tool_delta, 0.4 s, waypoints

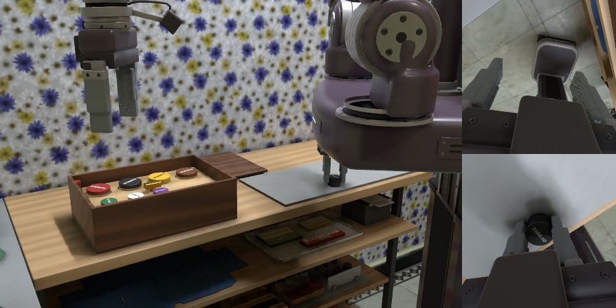R 286 452 1241, 0 100 -1, 100 0 0, 34. L -169 145 669, 0 100 0, 14 0 99, 94. Camera 484, 0 29 96, 100 1 0

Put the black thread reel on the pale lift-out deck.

R499483463500500496487 L500500500500500500500
